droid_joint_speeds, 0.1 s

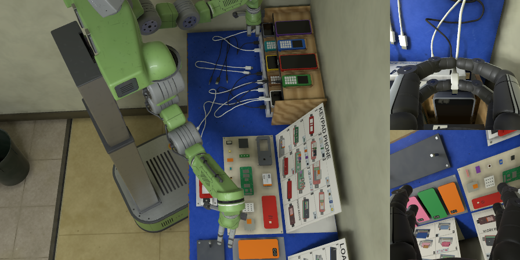R joints 88 -18 78 56 65 -154 -68, 98 -601 1006, 0 0 -100, 70 71 0, 126, tips 18 -74 147, 18 74 147, -18 74 147, -18 -74 147. L joints -5 35 22 36 144 112 30, 647 150 903, 2 -1 -100, 47 88 0, 0, tips 18 8 131, 18 -5 131, -18 -11 129, -18 11 129. Torso joints 790. Base. Camera -124 -968 2527, 17 44 -88, 88 -47 -6

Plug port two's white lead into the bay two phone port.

[-0.01, 0.01, -0.01, 0.00, 0.00, 0.00, 0.00, 0.00, 0.000, 0.000, 0.000, 0.000, 0.000, 0.000, 0.000, 0.000, 0.000, 0.000, 0.000, 0.000, 0.00, -0.05, 0.03, 0.04, -0.02, 0.04, -0.02, 1.00, 0.000, 0.000, 0.000, 0.000, 0.000, 0.000, 0.000, 0.000, 0.000, 0.000, 0.000, 0.000, 0.000, 0.000, 0.000, 0.00]
